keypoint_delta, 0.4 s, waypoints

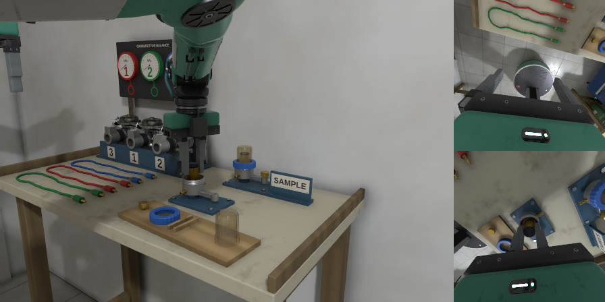R -74 219 739, 0 100 -1, 87 0 49, 23. L -456 41 722, 0 100 -1, 85 -1 -53, 110. Camera 296, 0 24 97, 100 0 0

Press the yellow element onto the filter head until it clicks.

R500507501519500510479500488 L501501502500500499500500499
